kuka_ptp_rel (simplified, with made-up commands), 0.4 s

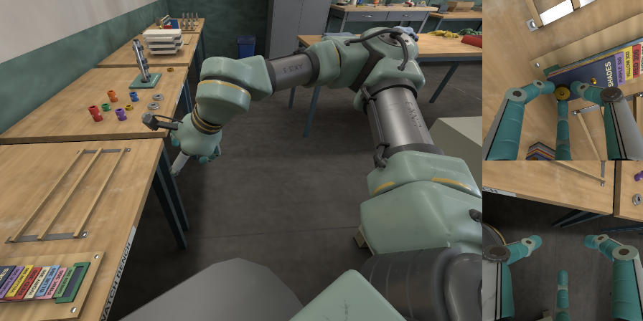R joints 113 46 -99 130 -126 81 -64, 485 -130 140, 50 24 -84, 60 -79 13, 72, tips 0 -44 146, 38 22 147, -38 22 146. L joints -50 134 38 102 -89 78 -93, 484 328 62, 0 0 -100, -33 -94 0, 29, tips 0 22 146, 19 -11 146, -20 -11 147. Torso joints 222. Base. Camera 96 -44 465, 63 -40 -67, -53 -85 0

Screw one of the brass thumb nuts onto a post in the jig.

R: PTP_REL {A1 -0.05, A2 0.02, A3 -0.03, A4 0.03, A5 -0.06, A6 -0.03, A7 0.03}
R: GRIP(71.8)
L: PTP_REL {A1 0.29, A2 0.32, A3 -0.53, A4 -0.16, A5 0.56, A6 -0.52, A7 44.78}
L: GRIP(31.0)
L: SET_thumb({thumb_x 0.0, thumb_y 1.5, thumb_z 0.0})
L: SET_index({index_x 1.2, index_y -0.2, index_z 1.0})
